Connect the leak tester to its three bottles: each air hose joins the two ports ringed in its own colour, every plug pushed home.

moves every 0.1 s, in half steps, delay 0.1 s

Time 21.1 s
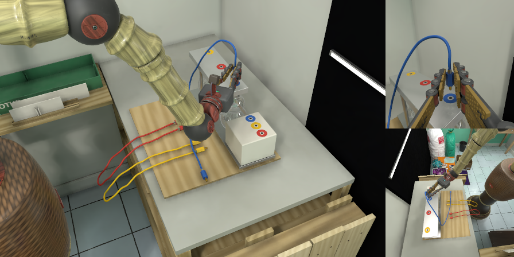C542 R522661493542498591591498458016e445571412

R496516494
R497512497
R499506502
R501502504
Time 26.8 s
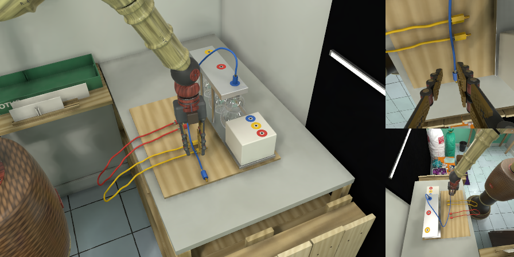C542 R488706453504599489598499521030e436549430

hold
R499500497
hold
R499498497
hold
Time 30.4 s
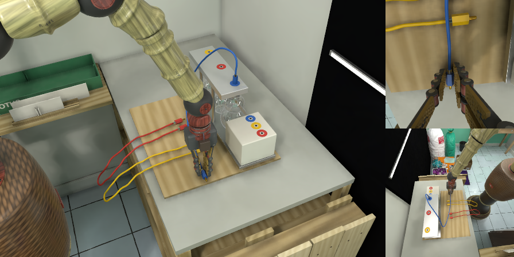C542 R494720445501600501597499525015e446558420

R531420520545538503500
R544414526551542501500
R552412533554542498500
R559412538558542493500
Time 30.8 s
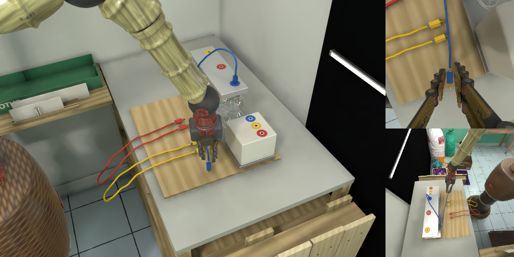C542 R501704450504595531600497498014e444549408

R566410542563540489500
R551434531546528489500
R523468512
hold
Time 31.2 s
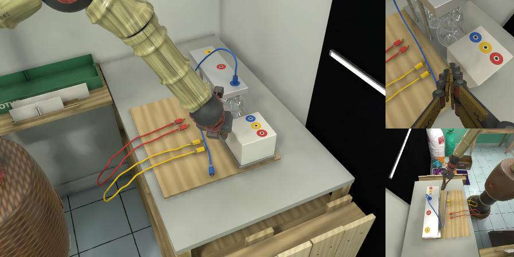C542 R512690457520579559596496473000e441549401

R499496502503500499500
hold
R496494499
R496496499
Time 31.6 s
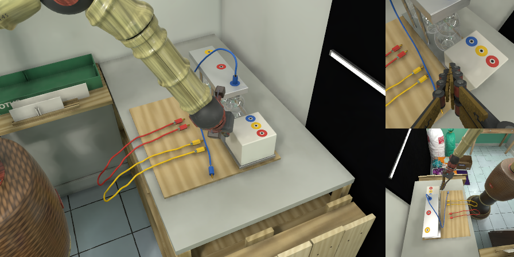C542 R513690457520578560596496473000e441549401

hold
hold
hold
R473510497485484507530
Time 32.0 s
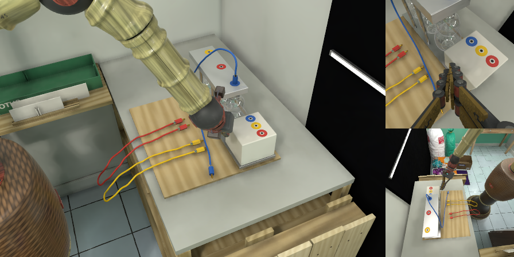C542 R513690457520578560596496473000e441549401

R450524491468468512500
R448540486457462514500
R457552485451464512500
R469562480446470508500
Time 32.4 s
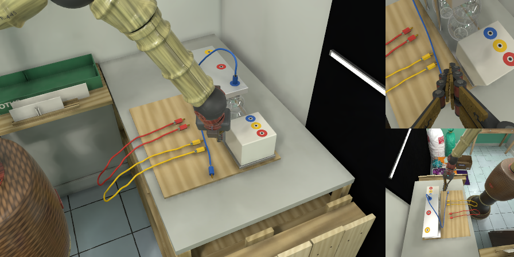C542 R504697455502590543600500494000e445549408

R478564477444478503500
R485562478446486498500
R492556480450492493500
R495542483459496490500
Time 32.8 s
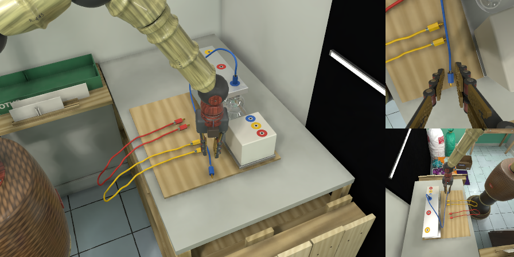C542 R500710451496600507600503508030e446557422

R497520490
R499502496493500495500
R501496496
hold
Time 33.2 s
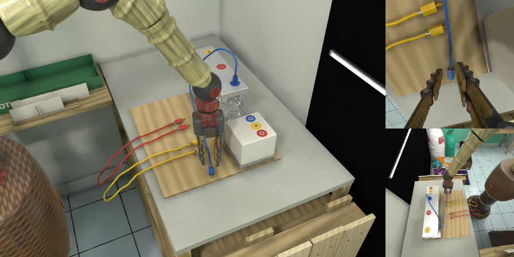C542 R500715449501600493600500509030e446559426

R499500497
R501506498502502501500
R501514496
R500520494504502499500
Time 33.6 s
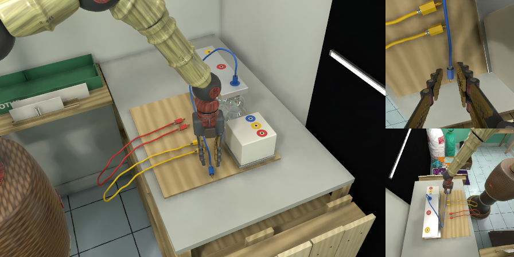C542 R501716449500600494600500508030e446561426

R500522494504502499500
R498522495
R499518497502502501500
R499510497
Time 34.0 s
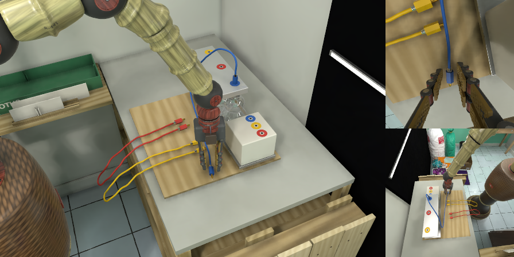C542 R501721449500600496600500507030e448565425

R501502498501500498470
R498500499501500498500
R498500499
hold
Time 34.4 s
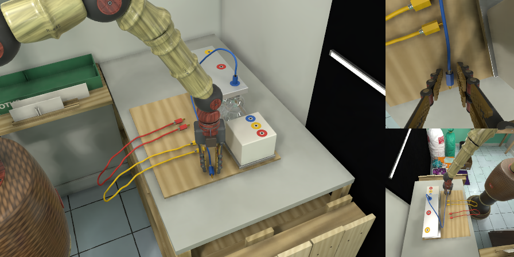C542 R501723448500600496600500506030e448565425

hold
hold
hold
hold
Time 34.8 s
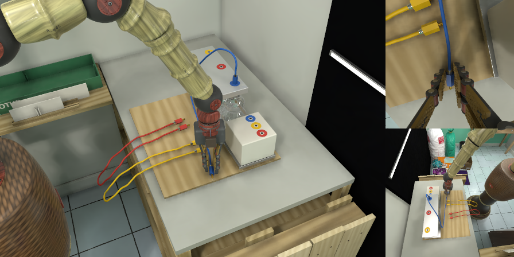C542 R501723449500600496600500506016e449565425

hold
R502468507516506502500
R507440515535512504500
R519416519548520502500
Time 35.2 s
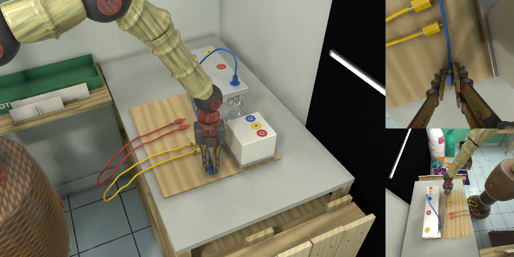C542 R501720450500600503600500504015e448560421

R525412519551524501500
R534408525554526496500
R542408530558530493500
R548406532559532489500
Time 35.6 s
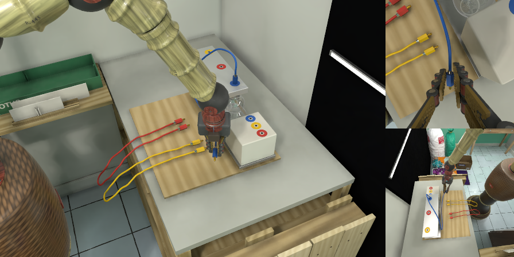C542 R507702455505593538599500487014e446551408

R556408533561532484500
R563412533563534478500
R566420534565534472500
R570430536565534468500
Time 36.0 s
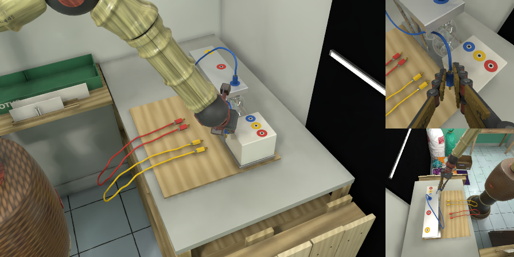C542 R519685462527568569593500464013e442552400

R568452537561532466500
R555486543556528469500
R538518548546524472500
R524540545536518477500
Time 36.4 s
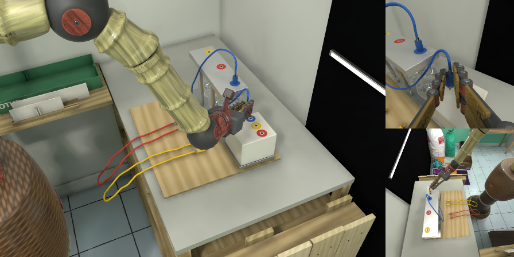C542 R532679471552529580584500446013e446571403

R513540536525512483500
R502524520513508492500
hold
hold
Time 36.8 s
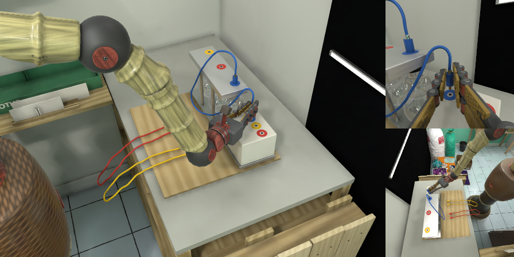C542 R535686477560512579579501439013e447584408

hold
hold
Re456542486
R499498504
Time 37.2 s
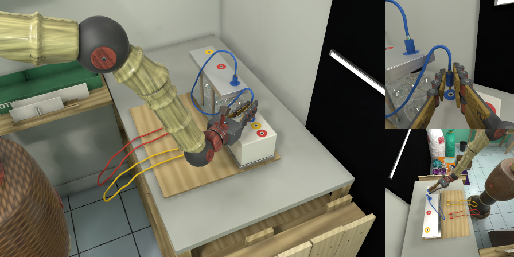C542 R535686477560512579579501439013e447584408

R499498504
hold
Re456542486
Re456540486
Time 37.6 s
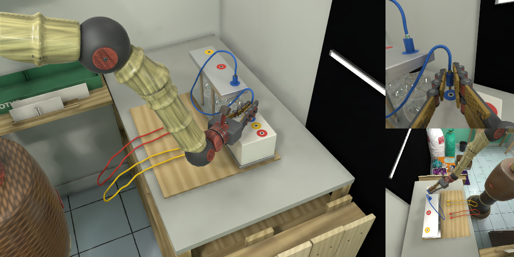C542 R535686477560512579579501439013e447584408

Re456540486
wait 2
R496500499499500496500
R495506496498500495500
R493510495498500495500
R495508496498500495500
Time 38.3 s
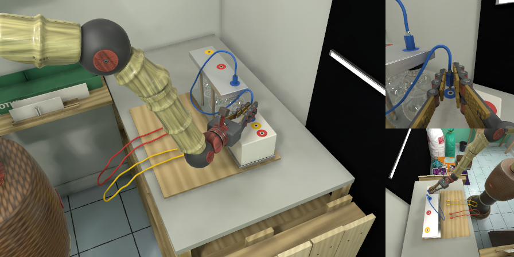C542 R534688477561511579579498439013e448586408

R498508499
R499504502
R501502504
R501502504
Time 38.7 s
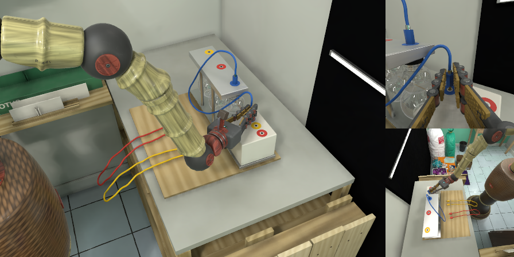C542 R535690477561511579579496439013e448588408

R499504502
R498508499
R498516499
R498524499
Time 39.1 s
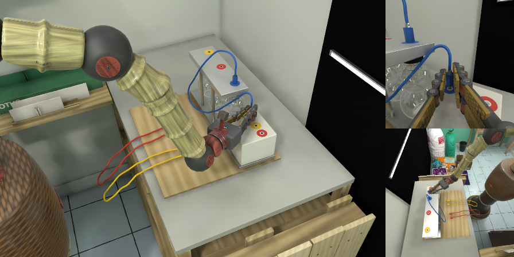C542 R535691477561510579579496439013e448589408

R498532499
R498538499
R498546499
R496554499
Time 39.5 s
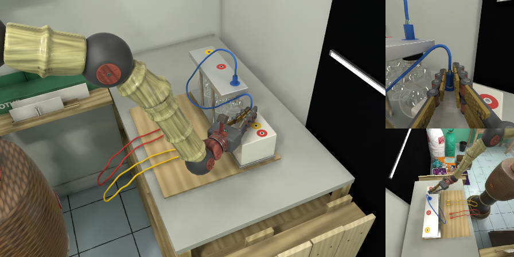C542 R535692477560507579580496440014e449594409

R494554498
hold
hold
hold
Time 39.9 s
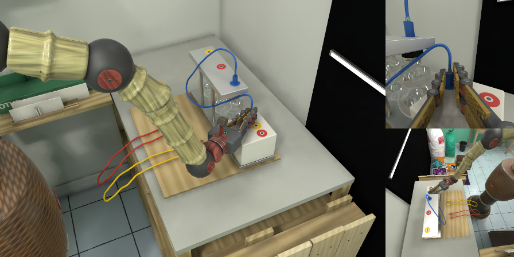C542 R535693477561505579580495440013e450596409

hold
hold
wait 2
R495530496
R495516496
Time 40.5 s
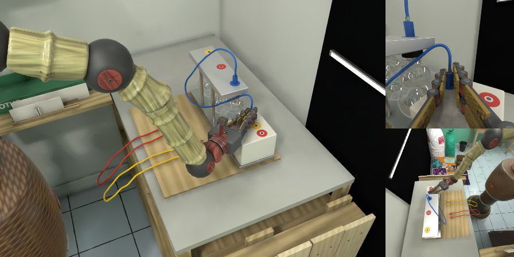C542 R535693477561506579580496440013e450596409

R495506496
R495496496494500506511
hold
hold
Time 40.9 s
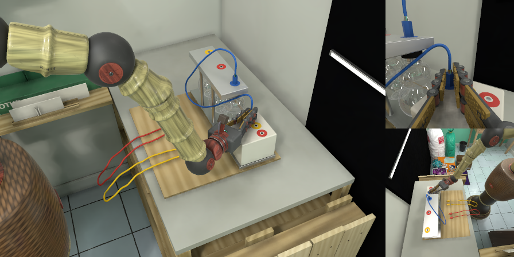C542 R535693477561510579580497439014e449592408

R495494496
hold
hold
R495496496
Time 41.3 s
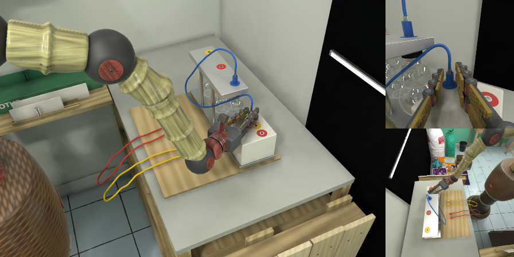C542 R534693477561511579580496439025e449591408

R487492489492496504500
R473488480483490507500
R459480473475484510500
R444482472468478512500
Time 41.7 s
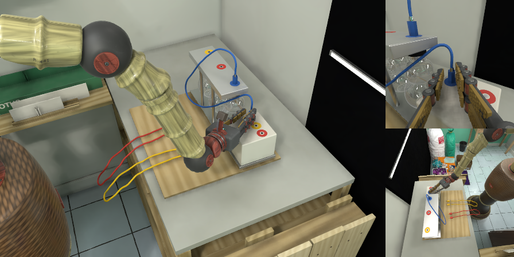C542 R530692473555522581583494445025e447581405

R431480478462470512500
R423484483458462511506
R418490486453456507500
R417496488450452503500
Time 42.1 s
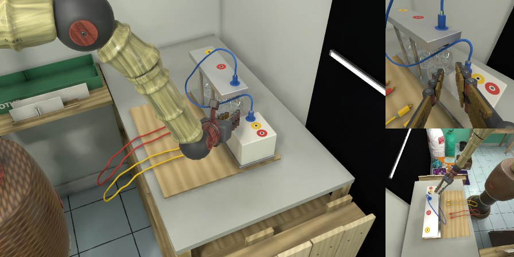C542 R514689469533548581594487470025e443563401

R419506490447448500500
R422518491444442497500
R431528492442438490500
R439534491444434484500
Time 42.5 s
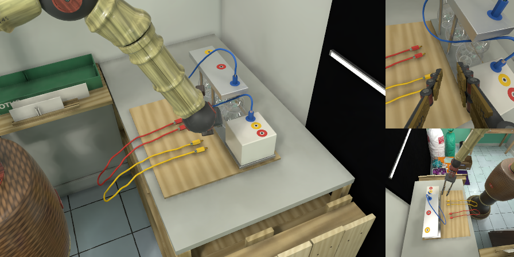C542 R499692467506577564597481514031e440551406

R448540490446428479500
R456542493449420476500
R467544497455414471500
R475544498460408469500
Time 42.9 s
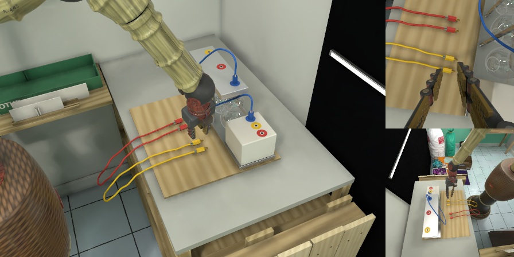C542 R490701466494594533570480569031e439550417

R485542501466404469500
R492538504470402470500
R499536508476406472500
R503532510481412476500
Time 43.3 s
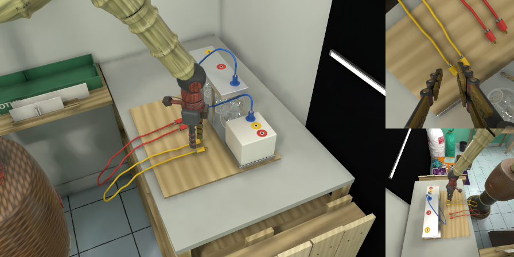C542 R488710467500600510506490599031e437554428

R503526510485426482500
R504520508490444486500
R501510503494468492500
hold
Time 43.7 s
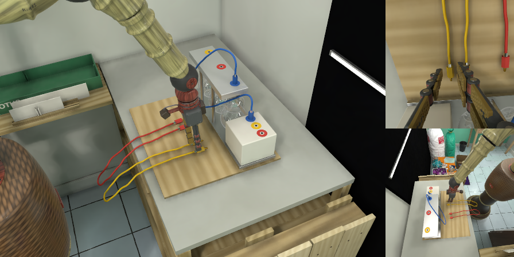C542 R489715469508600503464500593031e435558433

R501496498
hold
hold
hold
R499496496
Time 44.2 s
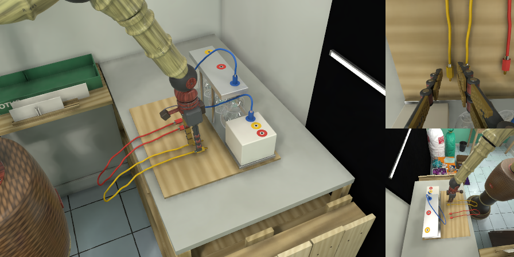C542 R489715469508600503464500593031e435558433

R498494493
hold
R499494496
hold
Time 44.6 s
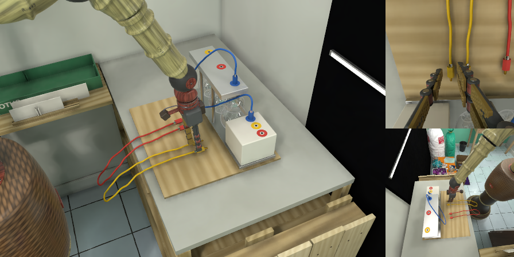C542 R489715468508600503464500593031e435558433

hold
R499504497499500502500
R499512497499502504500
R501518498498502506500
R501522498498502506500
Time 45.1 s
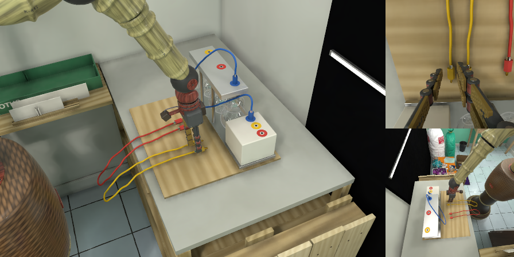C542 R489717468506600502465500594031e437560434

R499524497
R499522497499500502500
R499512497
R499506497500500500469
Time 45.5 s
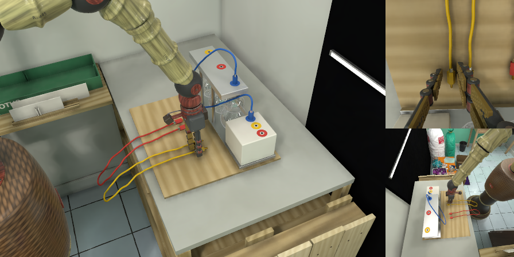C542 R489722468504600501465500594030e438565435

R499502497
R499502497
hold
hold
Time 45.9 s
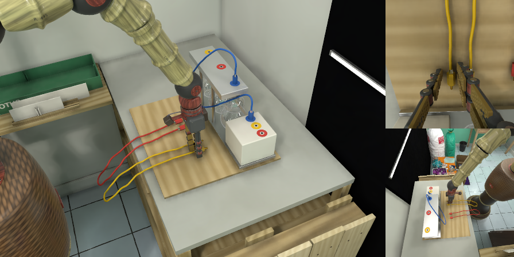C542 R489723468504600501465500594028e439566435

R499498497
hold
hold
hold
